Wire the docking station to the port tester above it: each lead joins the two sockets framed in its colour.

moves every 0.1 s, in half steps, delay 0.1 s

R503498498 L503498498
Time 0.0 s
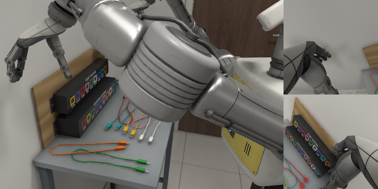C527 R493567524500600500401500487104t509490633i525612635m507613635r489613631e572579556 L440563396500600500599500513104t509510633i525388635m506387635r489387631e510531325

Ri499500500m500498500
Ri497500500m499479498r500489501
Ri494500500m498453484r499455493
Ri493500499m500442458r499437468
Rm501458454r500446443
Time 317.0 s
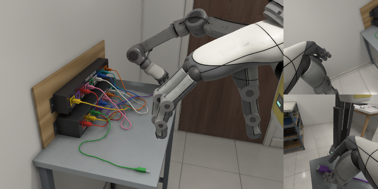C527 R538638550544582536564500423016t515528634i516573636m507547580r489543571e569557546 L524548322500600500600500491104t509510633i525388635m506387635r489387631e609531266

R517520506500504500500
R512520505
R506516503e493510495
R504510500e489504493
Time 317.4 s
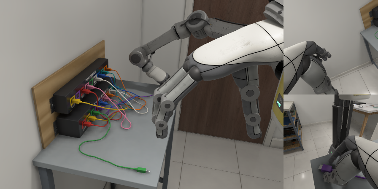C527 R541642551545582535562500421016t515528634i516573636m507547580r489543571e571559547 L524548322500600500600500491104t509510633i525388635m506387635r489387631e609531266

R504504500e495502496
hold
Rt500500501
Ri500498500
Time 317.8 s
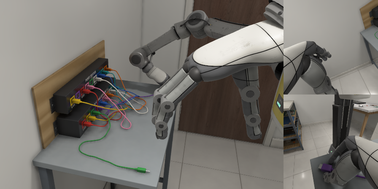C527 R541643551545582535562500421016t515528634i516573636m507547580r489543571e571559547 L524548322500600500600500491104t509510633i525388635m506387635r489387631e609531266

Rt501504501i500495500
Rt501505500i500495500
Rt501506500i500494500
Rt501506500i500494500
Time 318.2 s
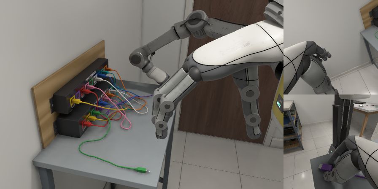C527 R541643551545582536562500422011t515531635i517569636m507547580r489543571e571559547 L524548322500600500600500491104t509510633i525388635m506387635r489387631e609531266

Rt501506500i501494500
Rt500504500i500498500
Rt501512496i502489496m500500499r500500499
Rt502522492i503479492m500500496r500500497
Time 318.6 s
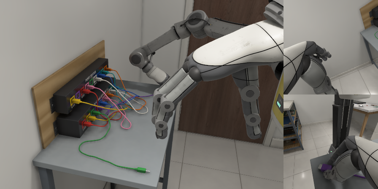C527 R541643551545582536562500421007t516533635i517565636m507547580r489543571e571559547 L524548322500600500600500491104t509510633i525388635m506387635r489387631e609531266

Rt503530488i505472487
R503500501t503529488m500500497r500500497
R502494499t503529488i505472487m500500497r500500497
R499488498t503525490i504475489m500500497r500500497
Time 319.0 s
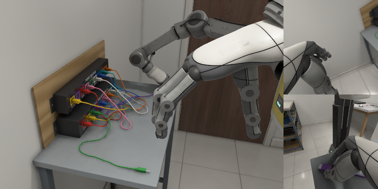C527 R541643551545582535562500421004t516535634i518564636m507548576r489543568e571559547 L524548322500600500600500491104t509510633i525388635m506387635r489387631e609531266

R494476494t502516495i502483494m500500497r500500497
R490466490t501513496i501486495m500500497r500501497
R489466488t501514496m500500497r500501497
R492474491t502514496m500500497r500501497
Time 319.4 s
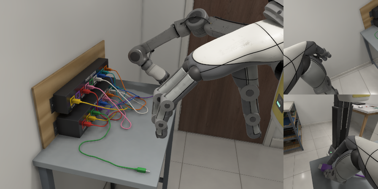C527 R540638550545582535562500422005t516535634i517564636m507548572r489544564e570557547 L524548322500600500600500491104t509510633i525388635m506387635r489387631e609531266

R497486495t501514496m500500497
hold
Rt501514496m500501498r500501499
Rt501514496m500501498
R502498499t501514496i502487496r500502499
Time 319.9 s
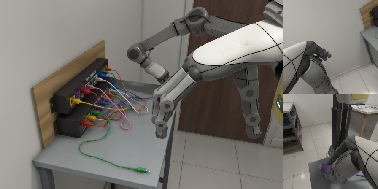C527 R539636549545582535562500421006t516534634i517564636m507549569r489545561e570556546 L524548322500600500600500491104t509510633i525388635m506387635r489387631e609531266

R497496495500496500500t501515496
R494492490500492500500t501514496
R484484477500484500500t501514496i502486495
R477478465500478500500t501514496
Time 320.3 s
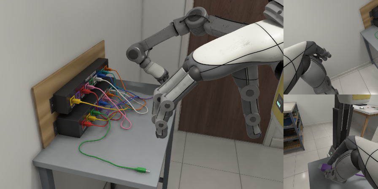C527 R537635548544582537565500424006t516535634i517565636m507549568r489547560e569555545 L524548322500600500600500491104t509510633i525388635m506387635r489387631e609531266

R469472453500470500500t501514496
R462468446500466500500t501514496
R458466443500462500500t501514496
R458468443500462500500t501514496
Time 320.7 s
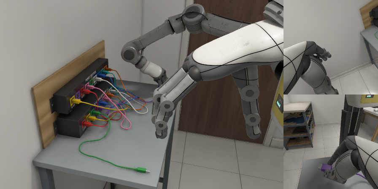C527 R530629538535582545580500440006t516534634i517564636m507549568r489547560e563552540 L524548322500600500600500491104t509510633i525388635m506387635r489387631e609531266

R458470443500462500500t501514496
R459470440500462500500t501514496
R457472441500462500500t501514496
R458472443501462502500t501514496
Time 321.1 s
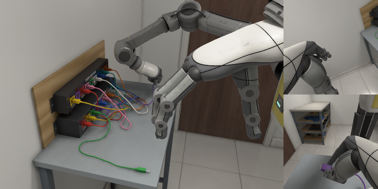C527 R520623527521582553593500464006t516534634i517564636m507549568r489547560e556547530 L524548322500600500600500491104t509510633i525388635m506387635r489387631e609531266

R459476445501462502500t501514496e466478441
R458476443500462500500t501514496
R458476443500462500500t501514496
R458476443500462500500t501514496
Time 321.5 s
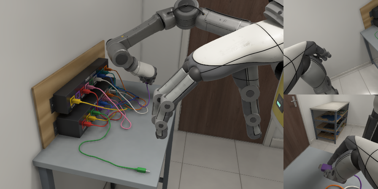C527 R510619515506582557600500491006t516534634i517564636m507549568r489547560e549542519 L524548322500600500600500491104t509510633i525388635m506387635r489387631e609531266

R457476444498462501500t501514496
R458478446498464501500t501514496
R458478446501462502500t501514496
R458480446501462502500t501514496
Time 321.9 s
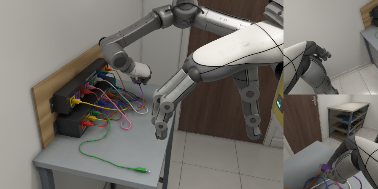C527 R500614503490582556598500517006t516534634i517564636m507549568r489547560e545539508 L524548322500600500600500491104t509510633i525388635m506387635r489387631e609531266

R458480446500462500500t501514496
R458482446500462500500t501514496
R459482448500462500500t501514496
R459482448499462503500t501514496
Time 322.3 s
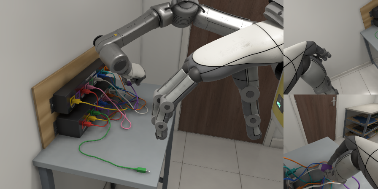C527 R490610491476582552590500543006t516534634i517564636m507549568r489547560e542536497 L524548322500600500600500491104t509510633i525388635m506387635r489387631e609531266

R458482446499462503500t501514496
R457484444500462500500t501516495i502485495
R456486447500462500500t502519494i503482493
R456486447500462500500t502521493i504479492
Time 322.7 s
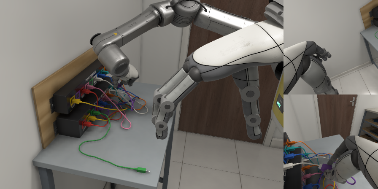C527 R480607479463582543575499566006t516535634i517564636m507549568r489547560e540534487 L524548322500600500600500491104t509510633i525388635m506387635r489387631e609531266

R456488447499460503500t502524491i504477490
R456490447499462503500t503527490i505474489
R455494450498462501500t503529488i505472487
R454498452500462500500t503529488
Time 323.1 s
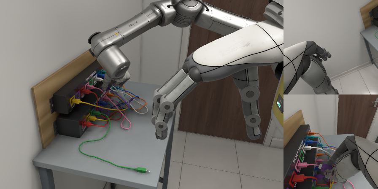C527 R470605467452582531555500584005t516535634i517564635m507549567r489547560e540532479 L524548322500600500600500491104t509510633i525388635m506387635r489387631e609531266

R456506463501462502500t503529488
R460516474499466503500t503528489
R465522490498474501500t503528489
R467522503498482501500t503528489
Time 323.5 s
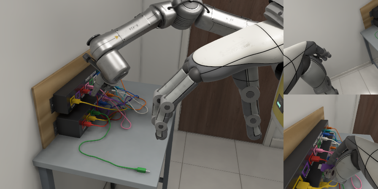C527 R460608459446582519532500595005t516536634i519564636m507549567r489547560e539533475 L524548322500600500600500491104t509510633i525388635m506387635r489387631e609531266

R473514509498488501500t503528489
R479508507t503528489
R487502505t503525491i502475489
R493500504t502517495i500483494
